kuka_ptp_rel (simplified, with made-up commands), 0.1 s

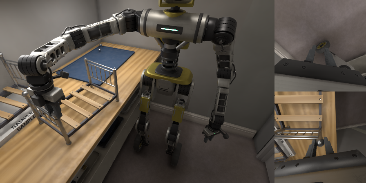R joints 79 38 -73 62 -103 95 19, 567 -302 996, 0 0 -100, -5 100 0, 25. L joints -32 18 -2 64 -153 32 -146, 49 350 513, 0 0 -100, 71 -71 0, 30. Torso joints 471. Base. Camera 827 150 1430, -73 -31 -62, -39 92 0

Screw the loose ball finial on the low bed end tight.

R: PTP_REL {A1 -0.45, A2 0.31, A3 0.72, A4 0.62, A5 -0.42, A6 -0.12, A7 11.95}
R: GRIP(15.7)
